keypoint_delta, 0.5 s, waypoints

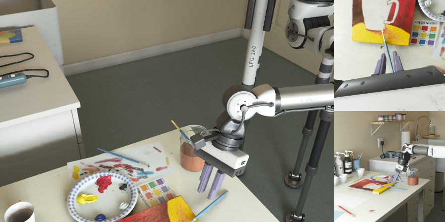R 91 604 546, -27 92 -27, -71 -1 70, 19. Camera 675, 0 57 82, 100 0 0

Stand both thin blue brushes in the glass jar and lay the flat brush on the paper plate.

R500545493505502500504502499
